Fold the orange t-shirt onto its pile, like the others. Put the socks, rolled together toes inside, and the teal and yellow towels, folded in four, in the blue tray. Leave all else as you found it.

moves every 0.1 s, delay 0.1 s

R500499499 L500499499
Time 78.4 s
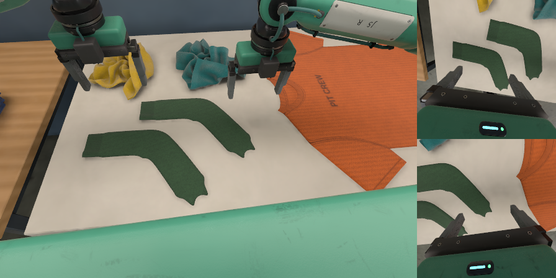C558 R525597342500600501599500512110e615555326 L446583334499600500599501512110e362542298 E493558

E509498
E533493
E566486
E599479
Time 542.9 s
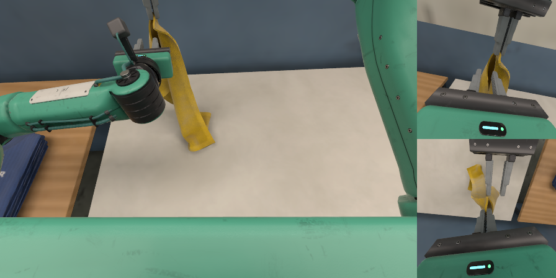C557 R464566377500600500406500466003e543520328 L460577368488515598599500512025e376589313 E500557

L497502515
L498502516
L499502517e499497500
L499501518
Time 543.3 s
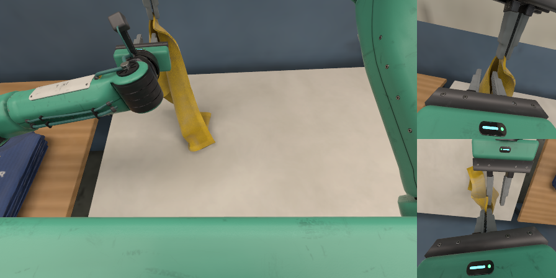C557 R464566376500600500406500466003e543520328 L458578375488515598599500512025e374589312 E500557

L498501518
L498501516
L499501509
L501499502500500500500
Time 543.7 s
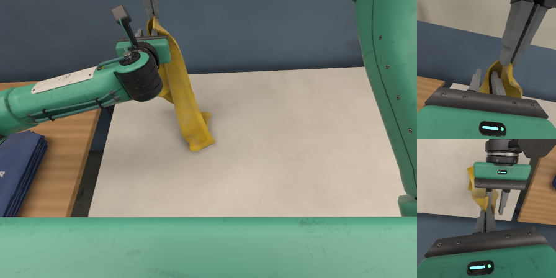C557 R464566376500600500406500466003e543520327 L457579383488515598599500512025e374588312 E500557

hold
hold
hold
hold
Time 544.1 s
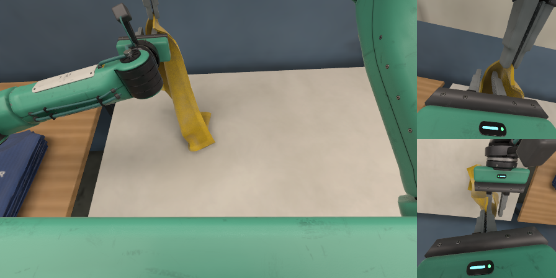C557 R464566376500600500406500466003e543520327 L457579384488515598599500512025e374588312 E500557

hold
hold
hold
hold
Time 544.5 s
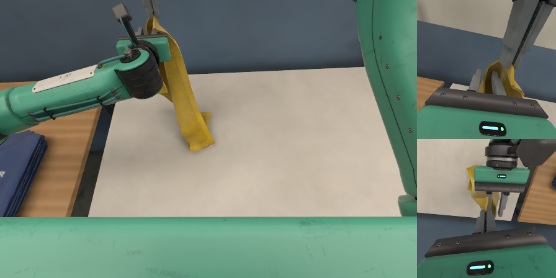C557 R464566376500600500406500466003e543520327 L457579384488515598599500512025e374588312 E500557

hold
hold
hold
hold
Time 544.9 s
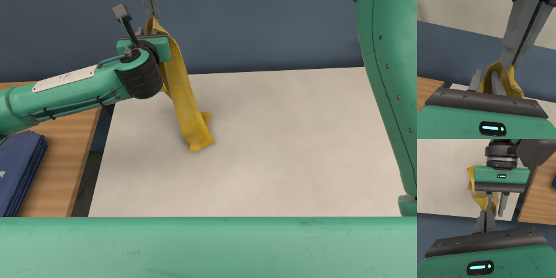C557 R464566376500600500406500466003e543520327 L457579384488515598599500512025e374588312 E500557

hold
hold
hold
hold
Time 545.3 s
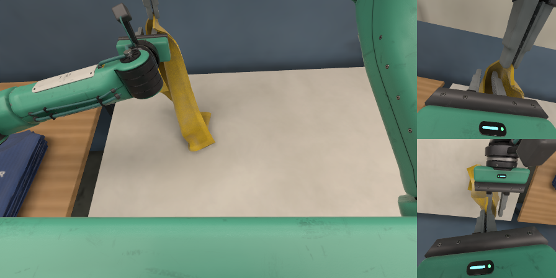C557 R464566376500600500406500466003e543520327 L457579384488515598599500512025e374588312 E500557

hold
hold
hold
hold
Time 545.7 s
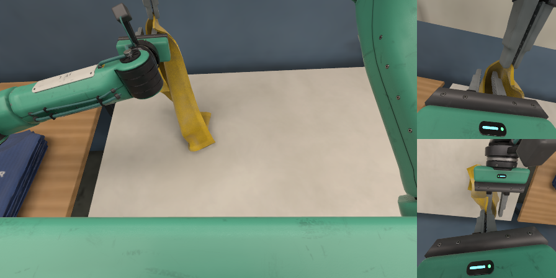C557 R464566376500600500406500466003e543520327 L457579384488515598599500512025e374588312 E500557

hold
hold
hold
hold
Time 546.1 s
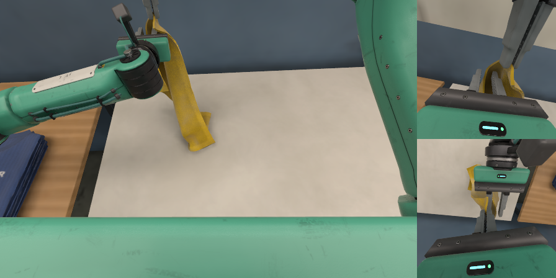C557 R464566376500600500406500466003e543520327 L457579384488515598599500512025e374588312 E500557

hold
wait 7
L501509500
L500518502500500500497e499507496
L499522502500500500497e498507495
